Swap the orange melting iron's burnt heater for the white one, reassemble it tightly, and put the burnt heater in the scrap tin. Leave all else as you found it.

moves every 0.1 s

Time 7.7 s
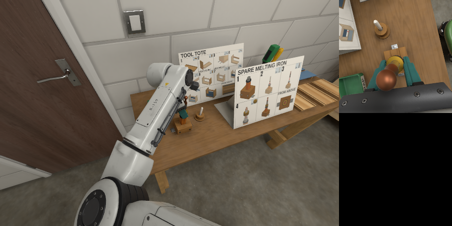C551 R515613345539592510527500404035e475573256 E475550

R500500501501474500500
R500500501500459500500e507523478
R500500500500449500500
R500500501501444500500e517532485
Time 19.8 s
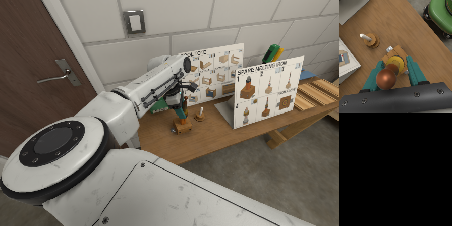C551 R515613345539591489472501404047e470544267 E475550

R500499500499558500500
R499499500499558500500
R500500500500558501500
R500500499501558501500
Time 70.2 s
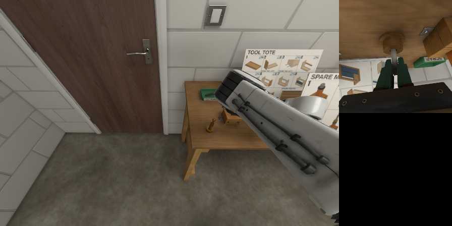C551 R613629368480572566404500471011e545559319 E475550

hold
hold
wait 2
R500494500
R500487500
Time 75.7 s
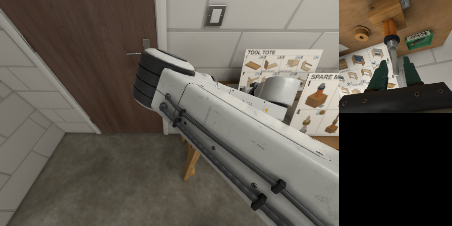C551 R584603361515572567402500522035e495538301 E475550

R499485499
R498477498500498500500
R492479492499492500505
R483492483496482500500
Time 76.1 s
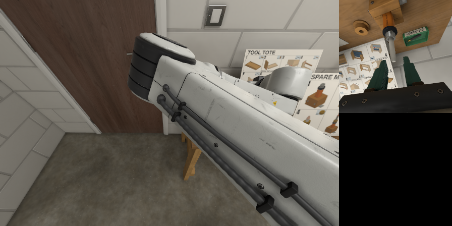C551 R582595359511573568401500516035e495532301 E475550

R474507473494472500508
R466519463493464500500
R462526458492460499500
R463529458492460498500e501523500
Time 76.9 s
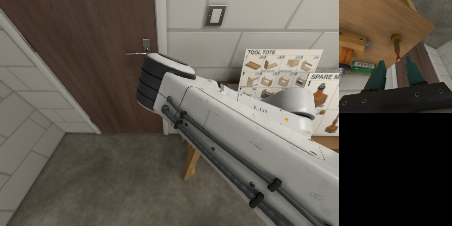C551 R558613333465584541424500435043e496540302 E475550

R497508499e500503500
Re500501500
R500501500
hold
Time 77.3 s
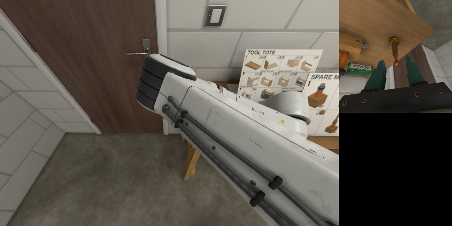C551 R557615333464584541425500433043e496541302 E475550

hold
R499504502501500501497
R496510504503500502494
R493518508505500504500
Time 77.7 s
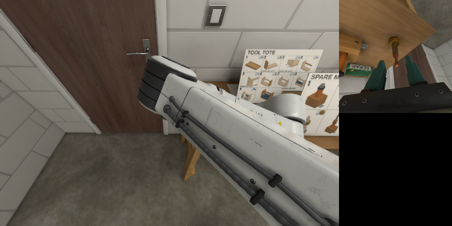C551 R556617334463583542426500433043e497542302 E475550

R491524511506500505492
R489526513505500505500
R489525513504500504500
R490521512
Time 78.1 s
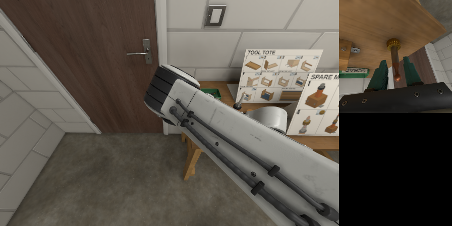C551 R552628340457576548426500433035e500547304 E475550

R491516509
R494510505
R497504503
hold
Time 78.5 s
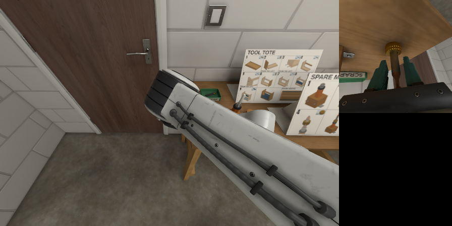C551 R549633342457576548426500433035e500549303 E475550

hold
R500500500500500500465
hold
hold
hold
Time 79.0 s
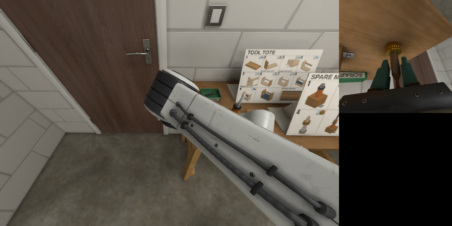C551 R549633343457576548426500433023e500549303 E475550

hold
hold
hold
hold
R500496500
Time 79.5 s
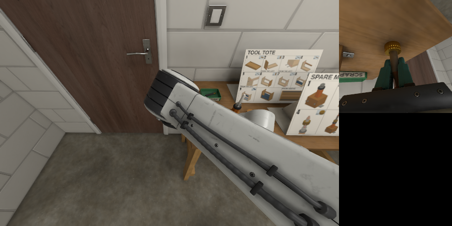C551 R549633343457576548426500433017e500549303 E475550

R500490500
R501479500
R502470500500501500500
R504461502500503500500e493476498
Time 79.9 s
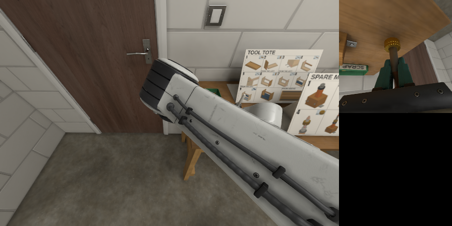C551 R549623343457576549425500434017e498544303 E475550

R506454504501506500500
R510449506501508501500
R513446508500510501500
R515444509500511500500
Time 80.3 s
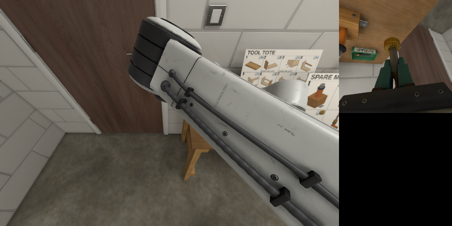C551 R554601346464576554417500445017e496528302 E475550

R516446509500513500500
R522454512500518500500
R530464517500523500500e499477494
R540476522500530500500
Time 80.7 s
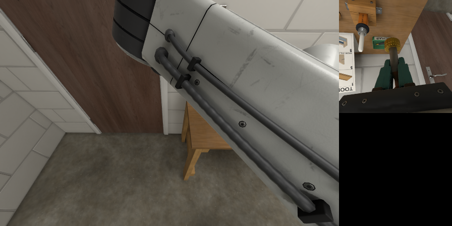C551 R565583352482576562404500472017e496514299 E475550

R546485524501536500500
R544491522501534499500
R536495518500528499500
R523502511500518500500
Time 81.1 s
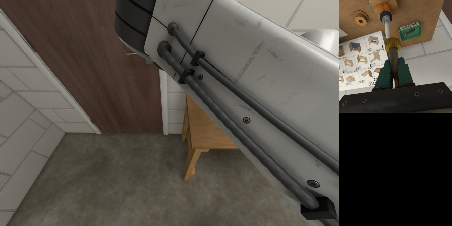C551 R582580361511576564401500517017e497512299 E475550

R511508505501509500500
R504510501
R501507500500501499500
hold
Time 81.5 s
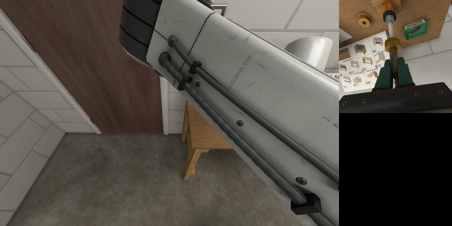C551 R584583361515576564402500522017e497515300 E475550

hold
hold
R500502500
R501504501
R501506501
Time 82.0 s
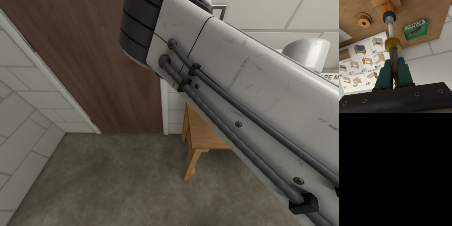C551 R584584362515576564402501522017e497516301 E475550

R500508500
R500510500
R500511500
R500515500
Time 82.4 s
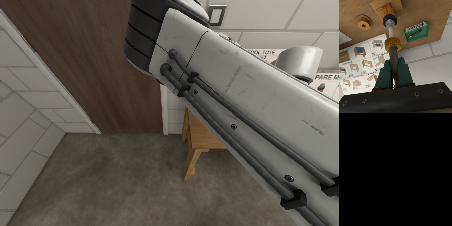C551 R584589362515576564402500522017e497520301 E475550

R500519500
R500521500
R500521499
R500518499
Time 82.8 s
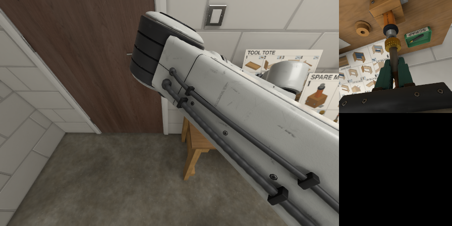C551 R584598362515576564402500522017e497528303 E475550

R500513500
R500508499
R501504499
hold
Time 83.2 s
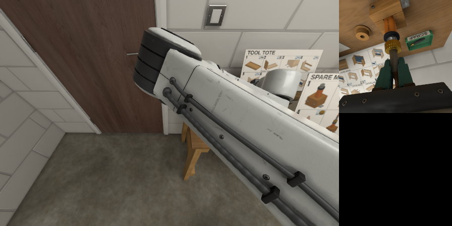C551 R584602362515575564402500522017e497531303 E475550

R500501500
hold
hold
R500499500
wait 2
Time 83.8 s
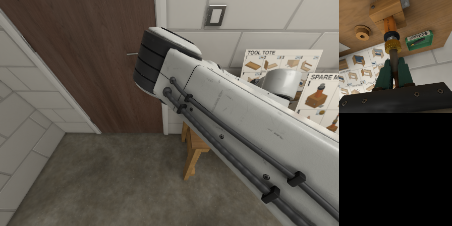C551 R584602362515576564402501522017e497531303 E475550

hold
R500500500500500500530
hold
hold
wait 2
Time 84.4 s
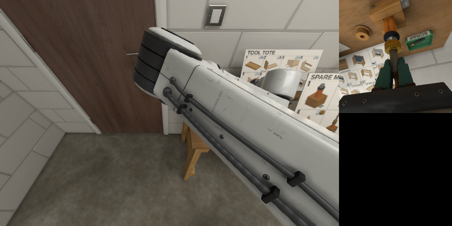C551 R584602362515576564402501522022e497531303 E475550

hold
hold
hold
hold
hold
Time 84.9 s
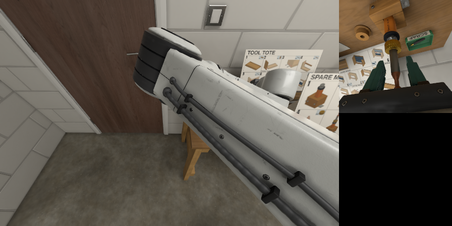C551 R584602362515576564402501522047e497531303 E475550

R500500499498498501500
R499501499492494502500
R498501499486488502500
R497501498478480502500e521494514
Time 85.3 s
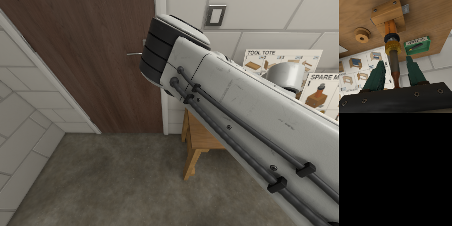C551 R583602362507583556401500512047e501527306 E475550

R498500495472475500500
R499499493469473497500e522496513
R500498493468472495500e519500511
R500499494468471491500
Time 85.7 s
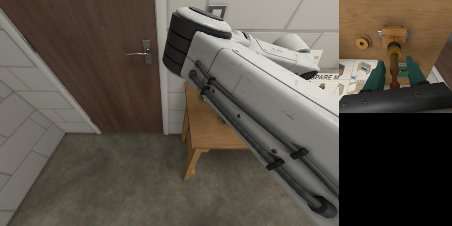C551 R583602359496599515404501473047e510527311 E475550

R500500496470470487500
R499500499473470484500
R499500500477469483500
R499500500485465486500
